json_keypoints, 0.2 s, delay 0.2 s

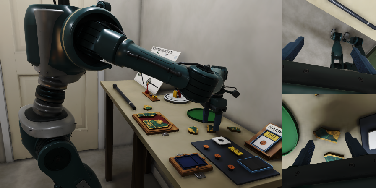R 508 -324 31, 1 0 -100, -35 -94 0, 71. L 316 281 277, 1 1 -100, 0 -100 -1, 110. Base. Camera -212 -828 392, 56 78 -29, 82 -57 5
{"right": {"points": [506.8, -324.1, 150.6, 524.2, -281.5, 30.7, 492.3, -367.0, 30.5]}, "left": {"points": [315.1, 280.2, 397.0, 316.5, 215.8, 276.6, 316.4, 345.8, 277.3]}, "base": [0.0, 0.0, 0.000]}

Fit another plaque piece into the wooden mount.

{"right": {"points": [507.0, -323.9, 136.8, 524.5, -281.1, 17.0, 492.6, -366.6, 16.5]}, "left": {"points": [315.1, 280.2, 396.9, 316.5, 215.9, 276.6, 316.4, 345.9, 277.3]}, "base": [0.1, -0.1, 0.000]}
